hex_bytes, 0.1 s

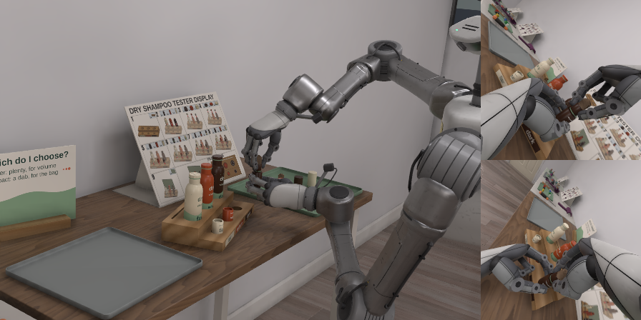R 85 495 1658, -14 99 10, -85 -7 -53, 11, tips 16 36 134, 26 64 136, 7 62 135, -11 46 60. L 89 539 1649, -57 2 82, 82 0 57, 20, tips 16 -32 134, 27 -68 136, 7 -69 135, -11 -47 60. Base. Camera 1497, 2 28 96, 100 -7 0

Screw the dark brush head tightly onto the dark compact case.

8027FD7FA8607D3A40FFF800800800800800800800800800800800800800800800800800800F327F980D806800800800800800800800800800800800800
